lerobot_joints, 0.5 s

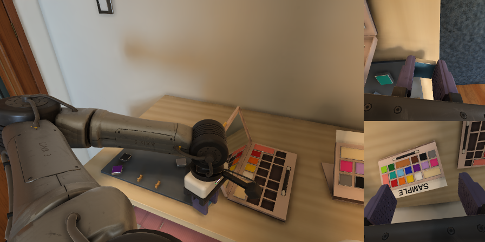R joints 111 22 -92 91 -70 96 -110, 515 -51 1088, 0 0 -100, 0 100 0, 94. L joints 86 69 -100 138 -102 82 -36, 341 284 843, 0 1 -100, -96 27 0, 29. Torso joints 469. Base. Camera 11 182 1290, 76 36 -54, 41 -91 -3
{"right_j1.pos": 111.2, "right_j2.pos": 21.7, "right_j3.pos": -91.6, "right_j4.pos": 90.5, "right_j5.pos": -70.2, "right_j6.pos": 96.0, "right_j7.pos": -110.3, "right_grip.pos": 100, "left_j1.pos": 85.6, "left_j2.pos": 69.0, "left_j3.pos": -100.0, "left_j4.pos": 137.8, "left_j5.pos": -101.7, "left_j6.pos": 82.2, "left_j7.pos": -36.0, "left_grip.pos": 31, "t1.pos": 469.0, "forward.pos": 0.0, "left.pos": 0.0, "turn_left.pos": 0.0}

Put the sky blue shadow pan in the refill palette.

{"right_j1.pos": 111.2, "right_j2.pos": 21.7, "right_j3.pos": -91.6, "right_j4.pos": 90.6, "right_j5.pos": -70.2, "right_j6.pos": 96.0, "right_j7.pos": -110.3, "right_grip.pos": 100, "left_j1.pos": 85.9, "left_j2.pos": 50.0, "left_j3.pos": -98.4, "left_j4.pos": 127.0, "left_j5.pos": -98.9, "left_j6.pos": 82.7, "left_j7.pos": -23.4, "left_grip.pos": 1, "t1.pos": 469.1, "forward.pos": -0.1, "left.pos": 0.0, "turn_left.pos": 0.0}
